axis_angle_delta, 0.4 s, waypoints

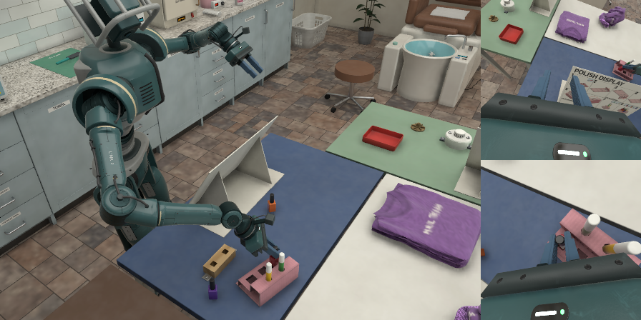R 559 -394 885, 63 9 -77, 13 -99 0, 15. L 474 216 1194, 71 -34 -61, -43 -90 0, 40. Base. Camera 535 -1245 1841, -7 81 -59, 100 8 -2

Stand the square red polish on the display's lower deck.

right position: 0.0 0.0 -1.0; rotation: -0.31 0.69 0.66 0.1; gripper: 0.0
base: 0.0 0.0 0.0
